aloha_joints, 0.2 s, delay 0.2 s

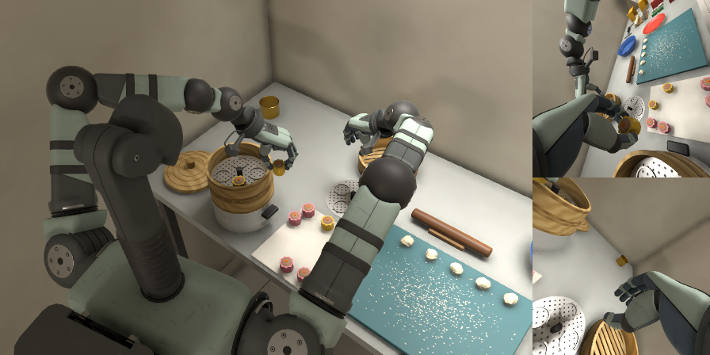R joints 120 10 11 55 -34 -39 -37, 661 -99 160, 6 12 -99, 50 86 13, 30, tips 12 18 104, 18 60 105, 3 61 105, -11 61 102. L joints 141 24 49 105 23 -22 -52, 490 24 205, 0 0 -100, -54 84 0, 23, tips 12 -22 104, 20 -58 105, 5 -57 105, -8 -35 50. Torso joints 630. Base. Camera -239 -384 1022, 60 36 -72, 45 -89 -7
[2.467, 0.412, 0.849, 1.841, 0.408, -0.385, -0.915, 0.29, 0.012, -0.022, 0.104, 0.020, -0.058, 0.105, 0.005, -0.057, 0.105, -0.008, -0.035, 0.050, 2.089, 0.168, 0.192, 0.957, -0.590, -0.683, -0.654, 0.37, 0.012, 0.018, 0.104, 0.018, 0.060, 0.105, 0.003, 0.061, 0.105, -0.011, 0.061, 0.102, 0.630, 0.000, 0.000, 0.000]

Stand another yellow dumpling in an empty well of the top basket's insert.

[2.495, 0.573, 0.723, 1.728, 0.410, -0.604, -1.184, 0.10, 0.013, -0.027, 0.103, 0.020, -0.055, 0.104, 0.005, -0.056, 0.105, -0.008, -0.036, 0.049, 2.088, 0.167, 0.192, 0.955, -0.589, -0.684, -0.654, 0.37, 0.012, 0.018, 0.104, 0.018, 0.060, 0.105, 0.003, 0.061, 0.105, -0.011, 0.061, 0.102, 0.629, 0.000, 0.000, 0.000]
